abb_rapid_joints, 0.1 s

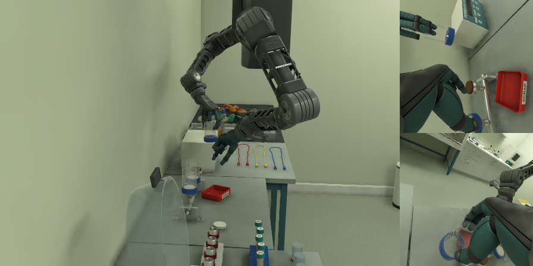R joints 64 56 -107 126 93 -58 -81, 213 -137 260, -1 0 -100, -79 61 0, 47, tips 15 14 124, 23 76 125, 7 76 126, -10 43 55. L joints -34 38 -57 123 -58 -47 19, 163 79 172, 49 30 -82, -51 86 1, 38, tips 15 -11 125, 15 -83 126, 6 -44 74, -10 -40 66. Torso joints 620. Base. Camera 61 1831 718, 10 -97 -24, -99 -10 1
T_ROB_R: MoveAbsJ [63.7,56.0,-106.6,125.9,93.2,-58.3,-81.5], vmax, fine, tool0;
T_ROB_R: g_MoveTo 46.6;
T_ROB_R: Set_thumb [15.2,14.5,124.4];
T_ROB_R: Set_index [23.4,75.8,125.2];
T_ROB_R: Set_middle [6.6,76.3,125.5];
T_ROB_R: Set_ring [-9.9,43.0,55.5];
T_ROB_L: MoveAbsJ [-34.1,37.9,-57.0,123.5,-58.0,-47.1,19.1], vmax, fine, tool0;
T_ROB_L: g_MoveTo 37.6;
T_ROB_L: Set_thumb [15.3,-10.7,124.8];
T_ROB_L: Set_index [15.3,-83.0,125.6];
T_ROB_L: Set_middle [6.0,-43.6,74.5];
T_ROB_L: Set_ring [-10.0,-40.4,66.4];
Set_torso [620.1];
Set_base [0.0,0.0,0.0];

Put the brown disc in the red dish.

T_ROB_R: MoveAbsJ [64.5,62.1,-107.6,128.6,93.9,-59.3,-85.2], vmax, fine, tool0;
T_ROB_R: g_MoveTo 31.3;
T_ROB_R: Set_thumb [17.0,39.4,119.4];
T_ROB_R: Set_index [22.0,64.7,123.2];
T_ROB_R: Set_middle [6.4,64.2,122.6];
T_ROB_R: Set_ring [-9.9,43.0,55.4];
T_ROB_L: MoveAbsJ [-27.6,31.1,-58.2,120.0,-51.2,-48.6,12.2], vmax, fine, tool0;
T_ROB_L: g_MoveTo 37.8;
T_ROB_L: Set_thumb [15.3,-10.4,124.8];
T_ROB_L: Set_index [15.4,-83.2,125.6];
T_ROB_L: Set_middle [6.0,-43.6,74.6];
T_ROB_L: Set_ring [-10.0,-40.4,66.5];
Set_base [-0.1,0.0,0.0];
